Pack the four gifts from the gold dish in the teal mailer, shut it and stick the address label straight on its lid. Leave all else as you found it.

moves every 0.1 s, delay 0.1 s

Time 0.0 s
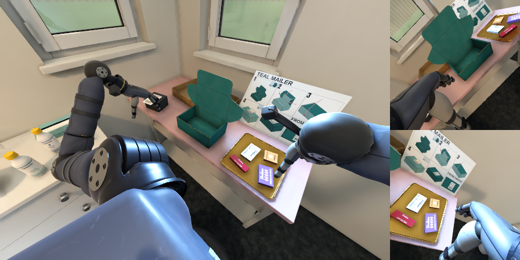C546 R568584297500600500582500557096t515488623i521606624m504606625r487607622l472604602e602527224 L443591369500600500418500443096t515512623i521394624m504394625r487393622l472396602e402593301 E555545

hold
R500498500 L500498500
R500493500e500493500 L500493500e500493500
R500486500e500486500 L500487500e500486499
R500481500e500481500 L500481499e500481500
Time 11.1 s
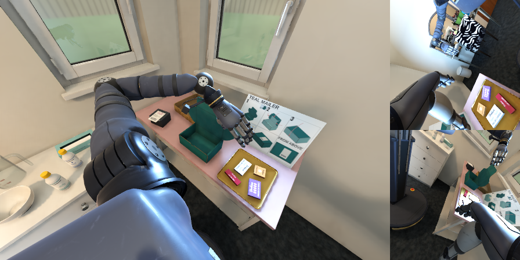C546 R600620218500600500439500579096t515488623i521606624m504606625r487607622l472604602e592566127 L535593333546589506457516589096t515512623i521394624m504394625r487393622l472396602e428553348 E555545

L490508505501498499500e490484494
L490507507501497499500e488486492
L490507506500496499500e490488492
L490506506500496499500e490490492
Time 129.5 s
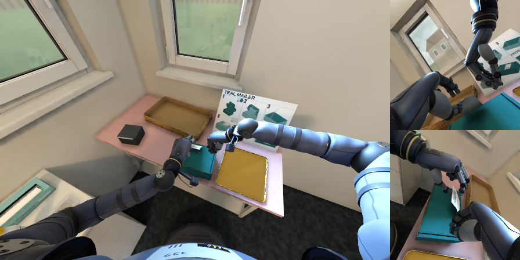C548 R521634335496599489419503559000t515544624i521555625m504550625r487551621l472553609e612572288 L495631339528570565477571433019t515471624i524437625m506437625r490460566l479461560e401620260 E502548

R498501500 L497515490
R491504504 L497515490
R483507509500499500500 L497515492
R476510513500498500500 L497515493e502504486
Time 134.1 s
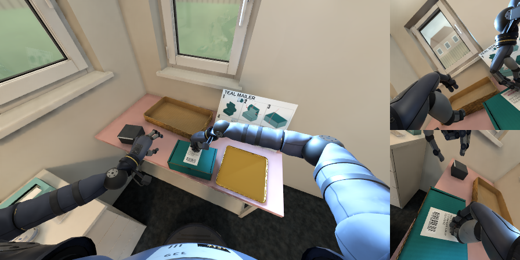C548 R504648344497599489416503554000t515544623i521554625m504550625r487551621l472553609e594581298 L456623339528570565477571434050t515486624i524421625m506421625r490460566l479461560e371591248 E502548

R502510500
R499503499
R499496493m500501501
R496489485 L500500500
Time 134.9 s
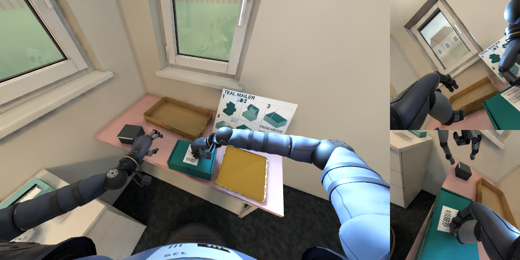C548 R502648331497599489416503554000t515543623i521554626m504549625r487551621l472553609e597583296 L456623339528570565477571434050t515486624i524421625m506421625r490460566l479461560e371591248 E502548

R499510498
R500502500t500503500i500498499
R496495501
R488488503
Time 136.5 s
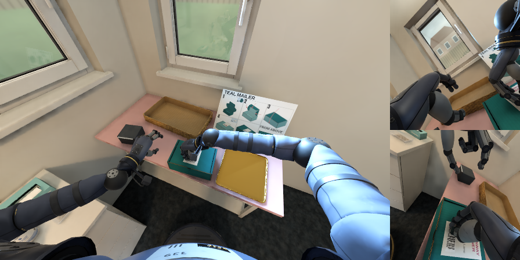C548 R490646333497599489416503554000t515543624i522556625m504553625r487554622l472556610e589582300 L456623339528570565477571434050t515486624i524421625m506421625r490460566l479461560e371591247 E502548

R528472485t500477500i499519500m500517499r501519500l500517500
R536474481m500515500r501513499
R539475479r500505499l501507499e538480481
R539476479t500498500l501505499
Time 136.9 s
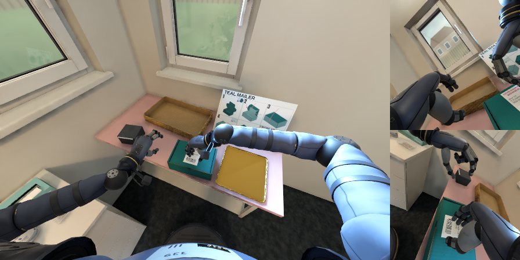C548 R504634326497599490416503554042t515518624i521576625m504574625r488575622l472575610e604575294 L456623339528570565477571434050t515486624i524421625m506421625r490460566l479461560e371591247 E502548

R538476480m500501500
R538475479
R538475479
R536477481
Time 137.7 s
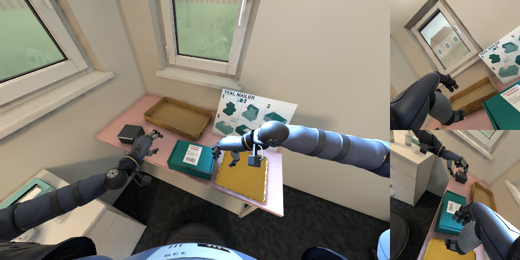C548 R528618313497599490416503554045t515517624i521577625m504577625r487577622l473580609e624564275 L456623339528570565477571434050t515486624i524421625m506421625r490460566l479461560e370591248 E502548

hold
hold
hold
hold
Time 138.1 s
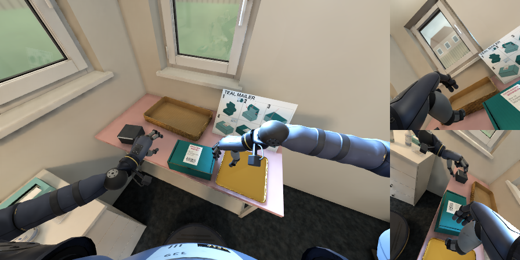C548 R528618313497599489416503554045t515517624i521577625m504577625r487577622l473580609e624564275 L456623339528570565477571434050t515486624i524421625m506421625r490460566l479461560e370591248 E502548

hold
hold
hold
hold
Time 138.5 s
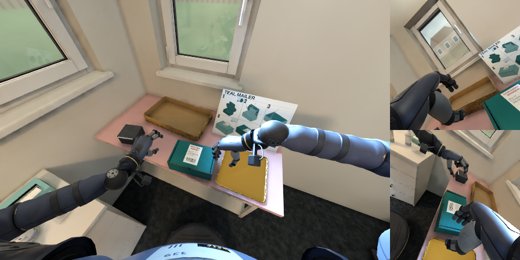C548 R528618313497599489416503554045t515517624i521577625m504577625r487577622l473580609e624564275 L456623339528570565477571434050t515486624i524421625m506421625r490460566l479461560e371591248 E502548

hold
hold
hold
hold
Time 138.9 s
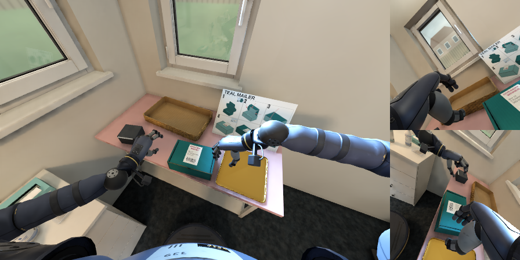C548 R528618313497599489416503554045t515517624i521577625m504577625r487577622l473580609e624564275 L456623339528570565477571434050t515486624i524421625m506421625r490460566l479461560e371591248 E502548

hold
hold
hold
hold
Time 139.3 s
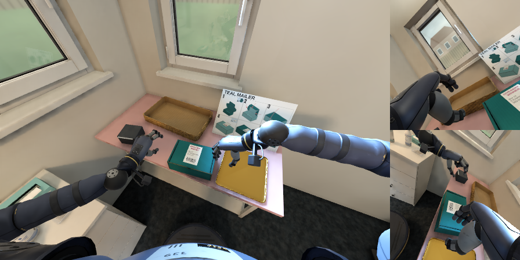C548 R528618313497599489416503554045t515517624i521577625m504577625r487577622l473580609e624564275 L456623339528570565477571434050t515486624i524421625m506421625r490460566l479461560e371591248 E502548

done
